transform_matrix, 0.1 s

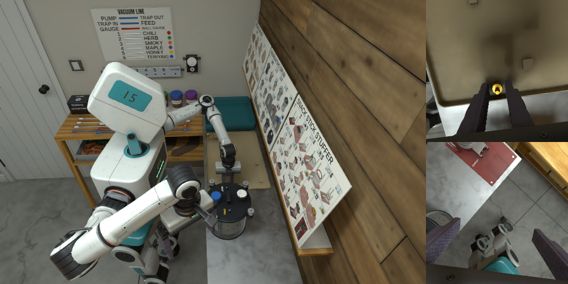R 359 -338 1294, 0 0 -100, -72 -70 0, 128. L 416 223 876, 0 0 -100, 98 19 0, 28. Base. Camera 481 -702 1997, -11 75 -66, 99 15 -1
right matrix: 0.696 -0.718 0.000 0.359 -0.718 -0.696 -0.001 -0.338 0.001 0.001 -1.000 1.294; gripper: 0.128
left matrix: -0.193 0.981 0.000 0.416 0.981 0.193 0.001 0.223 0.001 0.000 -1.000 0.876; gripper: 0.028
base: 0.000 0.000 0.000

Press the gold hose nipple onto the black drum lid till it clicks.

right matrix: 0.696 -0.718 0.000 0.359 -0.718 -0.696 -0.001 -0.338 0.001 0.001 -1.000 1.295
left matrix: -0.194 0.981 0.002 0.416 0.981 0.194 0.000 0.223 0.000 0.002 -1.000 0.872
